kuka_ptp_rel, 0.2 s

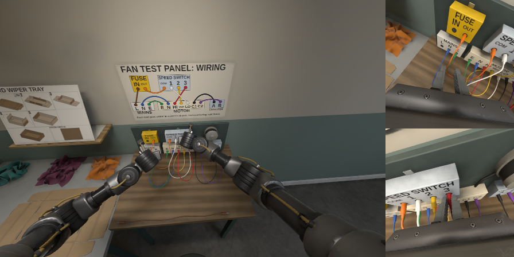R joints 52 -4 -58 59 -12 -63 -114, 730 32 1042, 71 5 -71, 8 -100 0, 11. L joints 31 29 -50 110 6 -91 -117, 593 239 1051, 66 25 -71, 35 -94 0, 21. Torso joints 936. Base. Head 0 40. Camera 136 0 1642, 77 0 -64, 0 -100 0

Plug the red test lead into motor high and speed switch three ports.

R: PTP_REL {A1 -0.04, A2 0.06, A3 -0.14, A4 0.11, A5 0.15, A6 -0.02, A7 0.07}
R: GRIP(20.5)
